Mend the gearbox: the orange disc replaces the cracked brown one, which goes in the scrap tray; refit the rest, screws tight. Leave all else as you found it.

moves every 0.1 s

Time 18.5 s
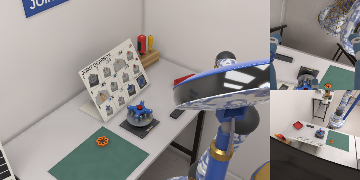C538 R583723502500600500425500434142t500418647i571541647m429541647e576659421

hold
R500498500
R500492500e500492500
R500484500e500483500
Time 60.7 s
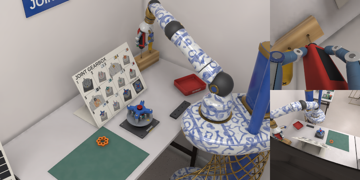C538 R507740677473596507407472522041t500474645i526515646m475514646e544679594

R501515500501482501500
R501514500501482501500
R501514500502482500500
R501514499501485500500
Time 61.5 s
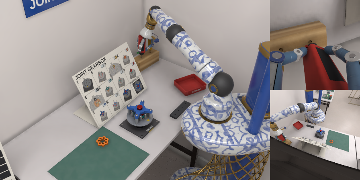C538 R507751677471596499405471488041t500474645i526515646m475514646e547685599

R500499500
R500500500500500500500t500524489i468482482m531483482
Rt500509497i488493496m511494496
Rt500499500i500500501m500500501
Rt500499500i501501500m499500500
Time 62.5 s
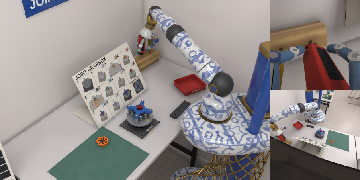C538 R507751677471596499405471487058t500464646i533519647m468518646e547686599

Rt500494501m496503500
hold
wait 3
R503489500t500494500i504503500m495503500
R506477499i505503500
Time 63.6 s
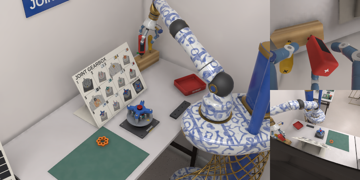C538 R513733676470596499405471488075t500454647i540523647m461522646e551678598

R511464481500500498500t500499500e496473480
R507475465500501497500e485461461
R502486452500502496500e481458449
R500495446499502495500e485461446
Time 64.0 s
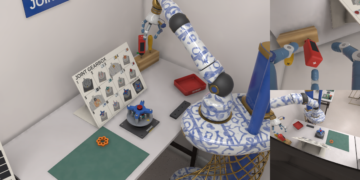C538 R516722664473596500404473489077t500453647i540523647m459523646e547663584

R499501444499501495500e490466447
R499501445499501496500e496470449
R500501444499501496500
R499500444499501495500
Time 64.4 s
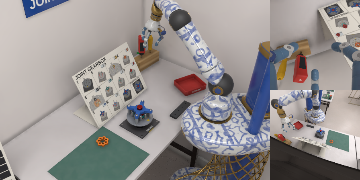C538 R516722645477597501403477491078t500453647i540524647m459523646e546649562

R499500445499501495500
R499501445499502495500
R499501444499502495500e517482459
R498501444499501495500e519484462
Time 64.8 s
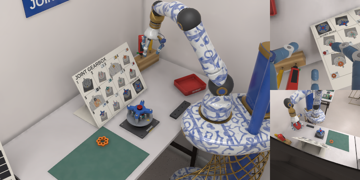C538 R516722619483599501402483494078t500453647i540524647m459523646e553640545

R497503445499501496500e522486466
R496506446499501496500
R494510446500501496500
R492513447500501496500
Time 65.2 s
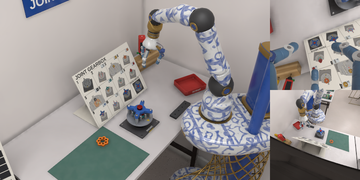C538 R514725597488599501401488496078t500453647i540524647m459523646e563635532

R490516450499502496500e508498480
R488519452499502496500e499502479
R486522451499501496500
R487523453499501496500
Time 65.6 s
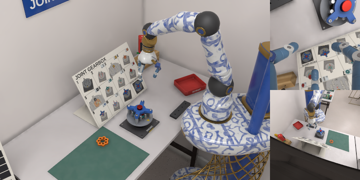C538 R509733576493600501400493498078t500453647i540524647m459523646e565635523

R487523454499502497500
R486523454499501497500
R487523455499501497500e487511475
R488523460500501498500
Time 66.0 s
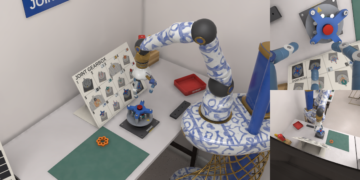C538 R504742557498600500400498500078t500453647i540524647m459523646e560638514

R491522471500501498500
R496518483
R498510493
hold
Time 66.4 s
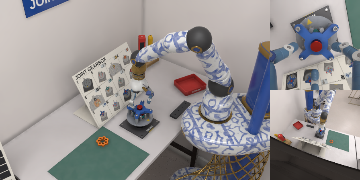C538 R501750548500600501400500501078t500453647i540524647m459523646e556642508

R500500500
hold
hold
R499502500499500500500
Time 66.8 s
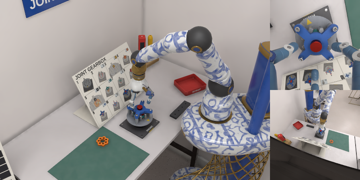C538 R501750548500600500400500501078t500453647i540524647m459523646e556642509

R497504501
R498509501
R500512501
R501514500
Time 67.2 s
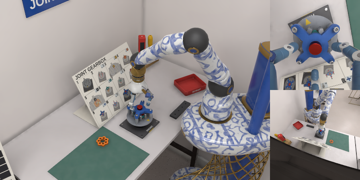C538 R500754549500600499400500501078t500453647i540524647m459523646e553644509

R500514500
R500512500
R500508500
R500504500
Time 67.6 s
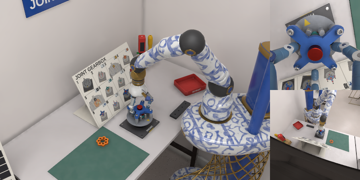C538 R500759549500600500400500501078t500453647i540524647m459523646e550645509

hold
hold
Rt500503500i498498500m502499500
Rt500505500i496497500m504498500
Rt500505500
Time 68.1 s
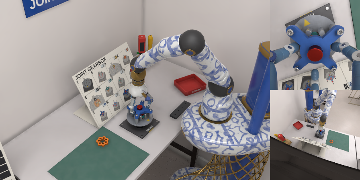C538 R500759548500600500400500501074t500455647i539523647m461523646e550645509

Rt500505500i496497500m504498500
Rt500505500i496497500m504498500
Rt500499500i499500500m504498500
Ri501500500m504498500
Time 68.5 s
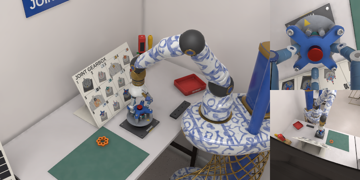C538 R500759548500600500400500501066t500459647i536521647m465520646e550645509

Rt500498500m504498500
Rm504498500
Rm504498500
Rm504498500
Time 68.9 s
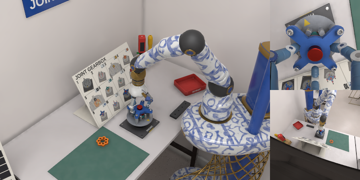C538 R500759548500600500400500501065t500457647i537521647m469518646e550645509

Rm504498500
Rm504498500
Rm504497500
Rm504497500
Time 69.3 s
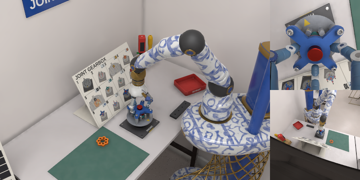C538 R500759548500600500400500501062t500457647i537521647m474516646e550645509

hold
Rm504498500
Rm504498500
Rm504498500
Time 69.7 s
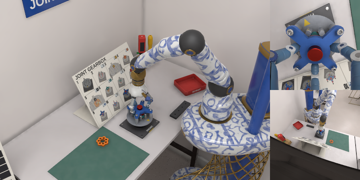C538 R500759548500600500400500501059t500457647i537521647m478513646e550645509

Rm504498500
Rm504498500
Rm504498500
Rm504498500
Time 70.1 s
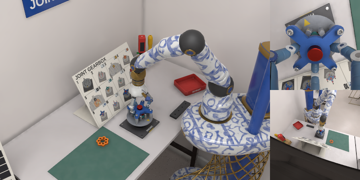C538 R500759549500600500400500501055t500457647i537521647m482511647e550645509

Rt500502499i497498499m502499499
Rt500508499i490494498m508495496
Rt500513497i484491495m513492492
Rt500514497i482490495m515491491
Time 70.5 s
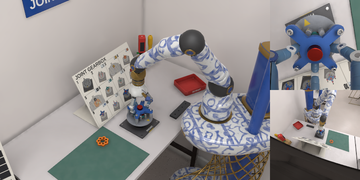C538 R500759548500600500400500501051t500459646i535520646m484509645e550645509

Rm514492492
Ri484490496
hold
hold
R500496500
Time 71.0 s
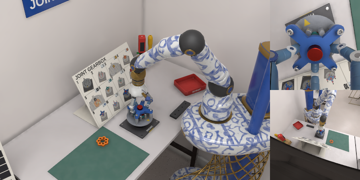C538 R500759548500600500400500501050t500459646i534521646m484509645e550645509

R500491500
R500486500
R500483500
R500483500e510495498
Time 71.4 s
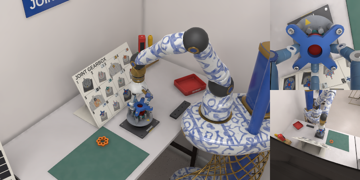C538 R500753549500600500400500501050t500459646i534520646m484509645e553643509

R500484500
R500490500i485489495m513493493
hold
hold
hold
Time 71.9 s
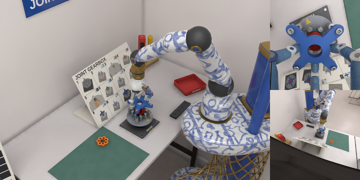C538 R500749549500600500400500501050t500459646i535520646m484509645e556642509

hold
R506498508
R513496517
R522496528499500500500t500513497m513494494
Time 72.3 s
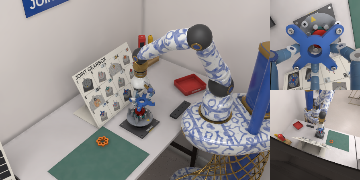C538 R503749552500600499400500501050t500459646i535520646m484509645e557641511

R527498535
R530503538499500499500
R531508539e495498518
R529517537
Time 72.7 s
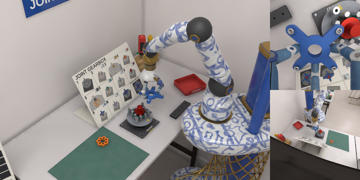C538 R516751569500600498400500501050t500459646i535520646m484509645e558638520

R526526534500500499500
R521536526
R515542519500500499500
R512545513500500499500
